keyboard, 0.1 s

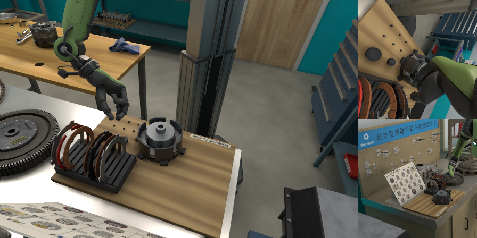R -161 457 518, 30 57 -76, 70 41 58, 11, tips 15 33 125, 24 60 126, 7 59 126, -10 40 66. Base. Camera 617, 5 66 75, 100 -7 0

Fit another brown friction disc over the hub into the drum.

> a4 r3 s6 i4 e4 l1 x7
